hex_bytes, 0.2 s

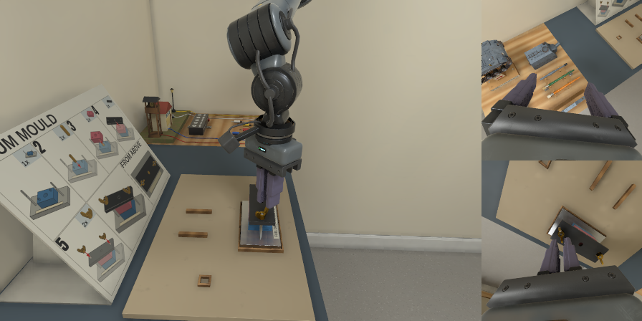R 59 312 465, 0 100 0, -66 -1 76, 13. L 35 184 -82, -56 74 37, 66 14 74, 94. Base. Camera 432, 1 45 89, 100 -2 0

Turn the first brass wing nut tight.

89C8068688197FD859DC9800800800800800800000800800800
